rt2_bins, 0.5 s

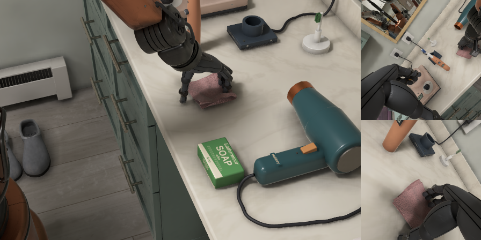R 596 -128 834, -5 -1 -100, 97 22 -6, 81, tips 12 -3 104, 16 91 101, 4 91 102, -11 83 102. L 424 64 1111, 0 0 -100, -100 0 0, 81, tips 13 10 103, 18 -89 104, 3 -89 105, -11 -90 102. Camera 283 -931 1587, 23 68 -70, 94 -33 -1

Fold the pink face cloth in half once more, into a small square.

0 122 126 128 128 128 128 31 128 128 128 129 123 129 127 120 130 128 127 128 128 128 128 128 128 128 0 128 128 128 128 128 128 128 128 128 128 128 128
